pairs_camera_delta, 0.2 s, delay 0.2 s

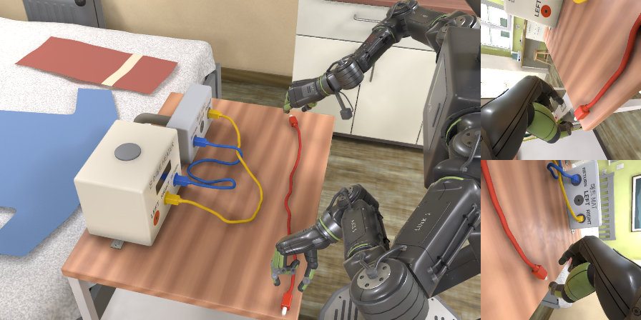R 166 -150 1542, -11 26 96, -98 12 -14, 22, tips 15 21 124, 15 72 125, 6 43 74, -10 40 66, -21 39 60. L 103 258 1084, -16 98 16, 97 18 -19, 22, tips 15 -21 124, 16 -73 125, 7 -43 74, -10 -40 66, -22 -39 59. Base. Camera 1809, 0 -75 -66

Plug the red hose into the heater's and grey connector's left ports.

R: position x=+0 y=+17 z=+16 rotation rx=+0.0 ry=-0.5 rz=-0.6 grip=+1 thumb thumb_x=+0 thumb_y=+0 thumb_z=+0 index index_x=+0 index_y=+0 index_z=+0 middle middle_x=+0 middle_y=+0 middle_z=+0 ring ring_x=+0 ring_y=+0 ring_z=+0 little little_x=+0 little_y=+0 little_z=+0 | L: position x=+0 y=+17 z=+14 rotation rx=+0.0 ry=+0.3 rz=+0.3 grip=-1 thumb thumb_x=+0 thumb_y=+0 thumb_z=+0 index index_x=+0 index_y=+0 index_z=+0 middle middle_x=+0 middle_y=+0 middle_z=+0 ring ring_x=+0 ring_y=+0 ring_z=-1 little little_x=+0 little_y=+0 little_z=+0 | base forward=+0 left=+0 turn_left=+0.0
